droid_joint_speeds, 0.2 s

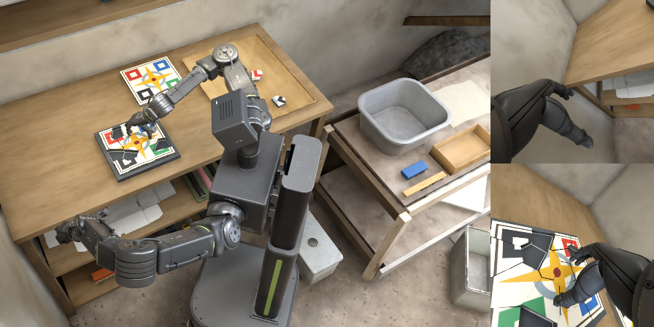R joints 98 61 -105 123 53 -66 72, 506 -212 67, 0 0 -100, 100 0 0, 67, tips 13 -1 105, 20 79 106, 5 79 106, -9 34 55, -18 33 50. L joints -32 134 16 117 79 -25 57, 519 269 110, 0 -1 -100, -98 18 0, 79, tips 13 7 104, 20 -85 106, 5 -85 105, -8 -34 55, -18 -33 50. Torso joints 635. Base. Camera -92 844 1492, 10 -59 -80, -97 -25 6

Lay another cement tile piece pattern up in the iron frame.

[0.17, 0.44, -0.19, 0.33, 0.34, 0.63, -1.11, 0.17, 0.000, 0.000, 0.000, 0.000, 0.000, 0.000, 0.000, 0.000, 0.000, 0.000, 0.000, 0.000, 0.000, 0.000, 0.000, 0.00, 0.00, 0.00, 0.00, 0.01, 0.00, -0.01, 0.02, 0.000, 0.000, 0.000, 0.000, 0.000, 0.000, 0.000, 0.000, 0.000, 0.000, 0.000, 0.000, 0.000, 0.000, 0.000, -0.001, 0.000, 0.000, 0.00]
